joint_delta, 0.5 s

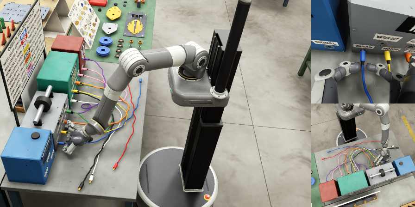R joints -34 70 -9 95 68 -29 72, 705 170 34, 63 -20 -75, -15 -98 14, 13, tips 0 -19 157, 30 124 157, 0 17 160, -30 125 157. Torso joints 921. Base. Camera 465 1417 1490, -13 -73 -67, -99 8 9

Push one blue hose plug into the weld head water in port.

R500502500498501500500487t500506500i500501500m500492500r500501499
